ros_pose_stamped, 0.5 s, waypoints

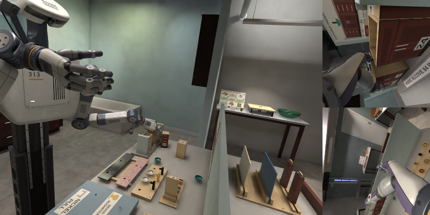R 499 -18 566, 44 89 12, 83 -35 -43, 96, tips 15 -12 123, 21 106 124, 4 106 125, -13 107 122, -28 104 102. L 178 658 105, -22 76 -61, -96 -28 0, 66, tips 15 -7 124, 24 -87 125, 7 -87 125, -10 -41 65, -22 -40 58. Base. Camera 878 -285 579, -55 80 -24, 80 59 11
right_pose: {position: {x: 0.4987, y: -0.0176, z: 0.5657}, orientation: {x: -0.626, y: -0.218, z: -0.531, w: 0.527}}
right_gripper: {position: 0.0960}
right_thumb: {thumb_x: 0.0149, thumb_y: -0.0120, thumb_z: 0.1231}
right_index: {index_x: 0.0211, index_y: 0.1057, index_z: 0.1242}
right_middle: {middle_x: 0.0039, middle_y: 0.1063, middle_z: 0.1253}
right_ring: {ring_x: -0.0126, ring_y: 0.1067, ring_z: 0.1216}
right_little: {little_x: -0.0281, little_y: 0.1044, little_z: 0.1022}
left_pose: {position: {x: 0.1785, y: 0.6577, z: 0.1055}, orientation: {x: -0.718, y: 0.540, z: 0.352, w: 0.264}}
left_gripper: {position: 0.0657}
left_thumb: {thumb_x: 0.0150, thumb_y: -0.0066, thumb_z: 0.1242}
left_index: {index_x: 0.0238, index_y: -0.0871, index_z: 0.1252}
left_middle: {middle_x: 0.0066, middle_y: -0.0873, middle_z: 0.1253}
left_ring: {ring_x: -0.0102, ring_y: -0.0410, ring_z: 0.0650}
left_little: {little_x: -0.0216, little_y: -0.0399, little_z: 0.0583}
base: {forward: 0.0000, left: 0.0000, turn_left: 0.000}

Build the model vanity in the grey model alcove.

left_pose: {position: {x: 0.1836, y: 0.6466, z: 0.1357}, orientation: {x: -0.767, y: 0.488, z: 0.352, w: 0.225}}
left_thumb: {thumb_x: 0.0149, thumb_y: -0.0069, thumb_z: 0.1242}
left_index: {index_x: 0.0238, index_y: -0.0870, index_z: 0.1252}
left_middle: {middle_x: 0.0066, middle_y: -0.0871, middle_z: 0.1253}
left_ring: {ring_x: -0.0102, ring_y: -0.0400, ring_z: 0.0658}
left_little: {little_x: -0.0212, little_y: -0.0393, little_z: 0.0592}
base: {forward: 0.0000, left: -0.0001, turn_left: 0.000}
